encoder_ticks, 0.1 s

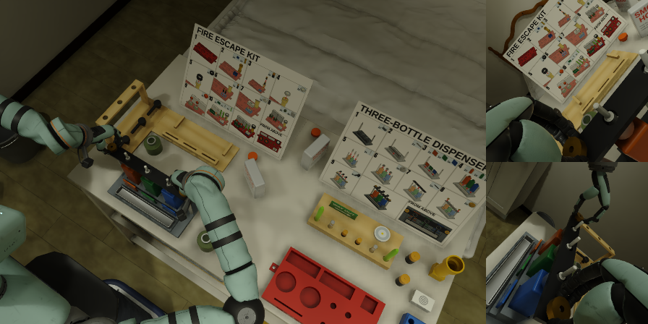R joints 74 63 -41 107 124 -86 7, 506 -134 185, 0 -1 -100, 26 97 -1, 19, tips 12 23 104, 20 55 105, 5 55 105. L joints 119 68 -96 125 90 -79 108, 505 122 185, 0 1 -100, -100 8 0, 18, tips 14 -23 104, 20 -53 105, 5 -54 105. Torso joints 171. Base. Camera 237 -497 1192, 38 25 -89, 54 -84 0
2893,2767,1578,3264,3460,1068,2129,19,12,23,104,20,55,105,5,55,105,3403,2818,961,3471,3077,1152,3279,18,14,-23,104,20,-53,105,5,-54,105,171,0,0,2048

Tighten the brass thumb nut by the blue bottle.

2919,2818,1526,3373,3257,1140,2479,5,14,37,100,19,47,103,5,49,103,3316,2891,1031,3450,3089,1353,2838,4,13,-37,101,19,-47,103,5,-44,102,171,0,0,2048
